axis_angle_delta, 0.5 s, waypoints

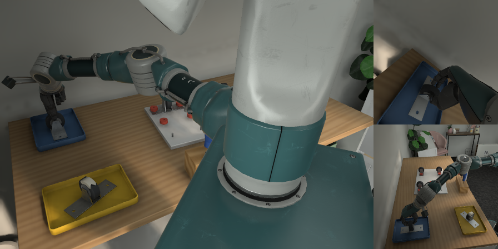R 758 -400 68, -1 -1 -100, 78 -62 0, 23, tips 15 29 123, 24 66 125, 6 67 125, -10 40 65, -21 39 59. Base. Camera 53 205 557, 29 -79 -54, -93 -36 3

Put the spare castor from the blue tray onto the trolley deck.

position: 0.0 0.0 0.0; gripper: 2.0; thumb: 0.0 -0.3 0.1; index: 0.0 -0.6 0.1; middle: 0.0 -0.6 0.1; ring: 0.0 0.0 0.0; little: 0.0 0.0 0.0
